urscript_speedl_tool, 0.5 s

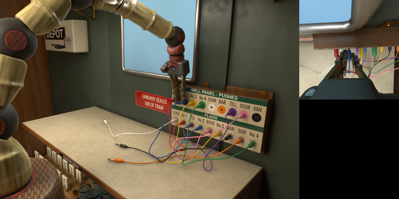R 142 261 1008, 15 98 14, 71 0 -70, 14. Base. Camera 486, 0 25 97, 100 -1 0

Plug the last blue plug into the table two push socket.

speedl(in_tool([0.004, 0.001, 0.001, 0.00, 0.00, 0.00]), a=5)
rq_move(199)
set_base([0.000, 0.000, 0.000])
